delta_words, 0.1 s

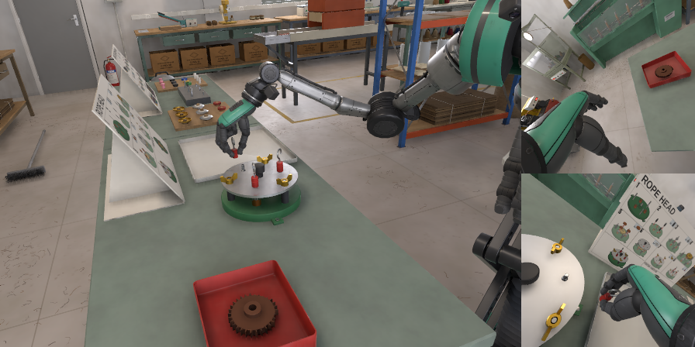R -91 385 893, -1 100 0, -97 -1 -22, 8, tips 15 36 124, 24 58 125, 6 59 125, -10 42 56, -22 42 51. L 279 205 339, 0 100 0, 77 0 63, 96, tips 15 12 123, 21 -106 124, 4 -106 125, -13 -107 122, -28 -104 102. Camera 468, -3 46 89, 100 6 0

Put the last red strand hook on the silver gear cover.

R right 13 up 25 near 44 tipaway 0 close 8t501509497i499495498m501496499r500500500l501500501 L right 0
